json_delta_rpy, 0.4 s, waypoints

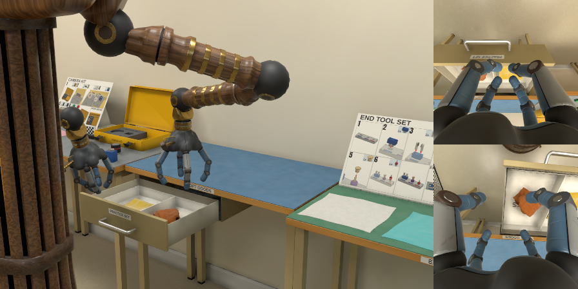R 478 -272 223, 0 0 -100, 85 53 0, 118, tips 0 -68 179, 69 0 179, 0 69 179, -68 0 179. L 415 42 178, 31 -10 -94, -42 88 -23, 28, tips 0 21 179, 24 0 179, 0 -26 179, -24 0 179. Base. Camera -1070 -949 795, 91 32 -26, 34 -94 0

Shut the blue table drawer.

{"right": {"position": {"x": 0.0, "y": 0.0, "z": -0.1}, "thumb": {"thumb_x": 0.0, "thumb_y": -0.1, "thumb_z": 0.4}, "index": {"index_x": -0.5, "index_y": 0.0, "index_z": -0.3}, "middle": {"middle_x": 0.0, "middle_y": -0.5, "middle_z": -0.3}, "ring": {"ring_x": 0.0, "ring_y": 0.0, "ring_z": 0.6}}, "left": {"position": {"x": -39.5, "y": -10.4, "z": -49.6}, "rotation": {"roll": 0.1, "pitch": -0.7, "yaw": 0.0}, "grip": 0.07, "thumb": {"thumb_x": 0.0, "thumb_y": -8.6, "thumb_z": 0.1}, "index": {"index_x": -9.1, "index_y": 0.0, "index_z": 0.1}, "middle": {"middle_x": 0.0, "middle_y": 7.4, "middle_z": 0.0}, "ring": {"ring_x": 9.1, "ring_y": 0.0, "ring_z": 0.1}}, "base": {"forward": -0.1, "left": 0.0, "turn_left": 0.0}}
